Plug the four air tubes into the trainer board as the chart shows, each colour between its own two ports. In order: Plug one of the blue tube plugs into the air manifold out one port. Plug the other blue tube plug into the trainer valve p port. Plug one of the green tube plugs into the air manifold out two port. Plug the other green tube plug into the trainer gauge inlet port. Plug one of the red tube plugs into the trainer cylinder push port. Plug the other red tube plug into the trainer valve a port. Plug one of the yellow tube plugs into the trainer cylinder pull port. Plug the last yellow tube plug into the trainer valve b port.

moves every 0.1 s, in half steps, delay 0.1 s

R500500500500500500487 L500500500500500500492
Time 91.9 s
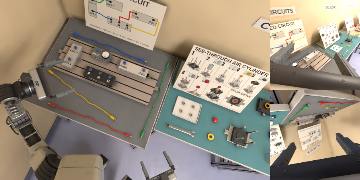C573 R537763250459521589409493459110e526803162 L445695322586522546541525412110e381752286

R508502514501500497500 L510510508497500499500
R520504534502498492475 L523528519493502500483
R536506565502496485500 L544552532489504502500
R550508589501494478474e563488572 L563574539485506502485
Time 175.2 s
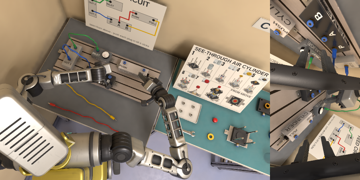C573 R523750348453551572431428506033e564740240 L467773363499588547406515470033e398724319

R557468452501460462500 L505528441458486469500
R548480439503456466500 L502528448460486468500
R538496426507454468500 L498526454460484468500
R524514411508454470500 L494526459461484470500
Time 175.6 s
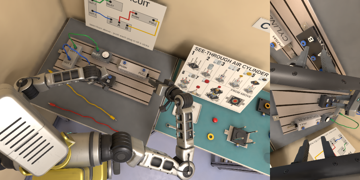C573 R535743337450564558415451481033e565738239 L468779350518596520415525455033e390732317

R510532399508452474500 L492526463461482470500
R494548392510452478500 L486528469461480470500
R482562387512454481500 L481528472462480471500
R471570389512456486500 L477530474463478473500e459556462
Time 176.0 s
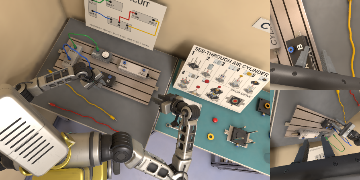C573 R537749316445571545419470449033e557744228 L466785342539592496429528436033e381743312

R464574393513458490500 L472532477463476473500
R459576399514460492500e408522424 L473530481467478476500
R453580405515460494500 L476524487475482482500
R447582411519458496500 L486516492485490490500
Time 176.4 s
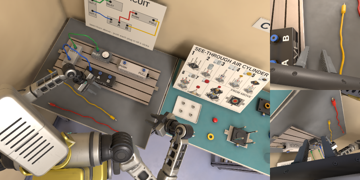C573 R530765293440572535437484424033e539752212 L461791337559579481446521418033e372754304

R443582420522458498500 L493506497495496496500
R447572438518464499500
R457556463512478500500 L500500500
R472534484504490500500
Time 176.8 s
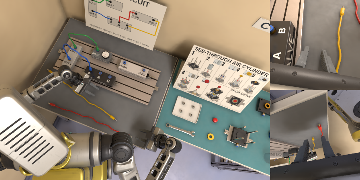C573 R519782276432569526462498408033e519753201 L459793336563575479451518415033e369756301

R488514495
hold
hold
R485514506500500500495
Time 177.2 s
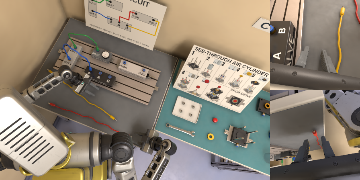C573 R515786274431568525466500406033e514754200 L459793336563575479451518415033e369756301

R468530512
R462536514
R465532512
R476522510
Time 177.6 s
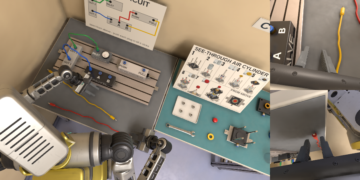C573 R510792276431568525466500406028e511755200 L459793336563575479451518415033e369756301

R487512505
hold
R500502500
R500500500500500500472
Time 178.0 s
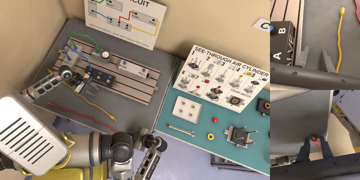C573 R506795277431568525466500406028e508757201 L459793336563575479451518415033e369756301

R500500500
hold
hold
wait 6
R500500500500500500521
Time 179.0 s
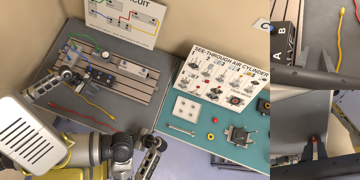C573 R506795277431568525466500406012e508757201 L459793336563575479451518415033e369756301

hold
hold
hold
R511488496
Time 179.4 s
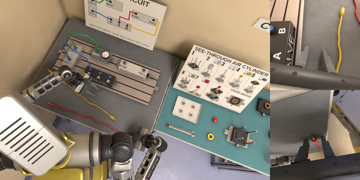C573 R506795277431568525466500406033e508757201 L459793336563575479451518415033e369756301

R532466491
R547458486 L507498491501498495500
R554464484497502499500 L519492477506494487500
R566468498502504496500 L536484455508488479500
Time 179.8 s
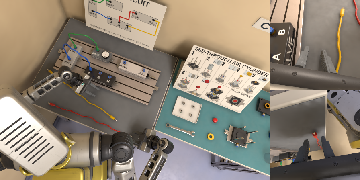C573 R512789276431568525466500406033e513754200 L459793335564574480452519415033e369757300

R588466522510508489500 L553472429511484472500
R596472557517512481500e554518536 L562464409509484472500
R585490589523514477500 L564460404503486477500
R569506612529514471500 L561460403499488487500
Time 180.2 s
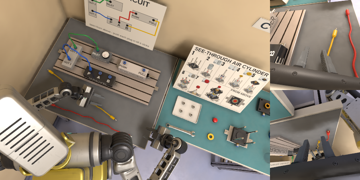C573 R532782283441572535460512409033e523754204 L472786318580560494467534412033e365764290

R557514624533514469500 L560462401494492494500e541534467
R546514628536514467500 L560470401490496503500
R537514629537512464500 L562478400484498512500
R528508625539508463500 L561492408478500522500
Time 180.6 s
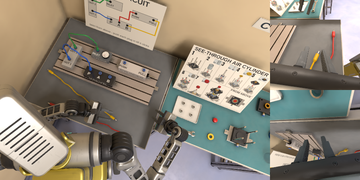C573 R544784309462572558458542420033e529763216 L485779297581559495473530408033e373772283

R519500619541506464500e478544557 L559510419473504532500
R508490612543502463500e470542555 L546522440474504534500
R497480604543500463500 L528524465480504528500
R490478585540498469500 L514516485487504517500
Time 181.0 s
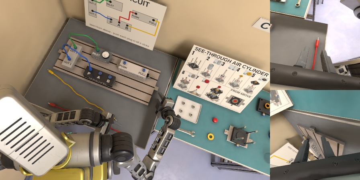C573 R547783334481558579472574439033e526772229 L496781281566573482468505406033e393772285

R489480560531496477500 L504506495
R490486534518498487500
R494494513508500493500 L500500500
hold
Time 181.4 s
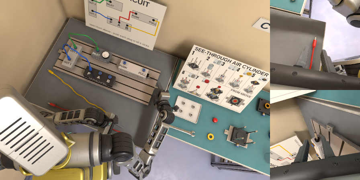C573 R545779346487545588484587453033e522776235 L497783280562575478466500406033e398771286

hold
hold
L511516498498500497496
L522532494497500495495
L532540491497500490500
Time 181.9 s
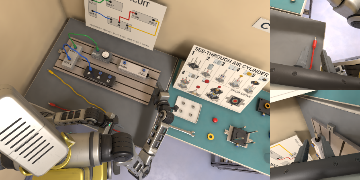C573 R545779346487545589485587454033e522776235 L498784280563574477466500406029e398772285

L537538487497502488500
L532534488498502492500
L526526489498500497500
L516518495e506496506
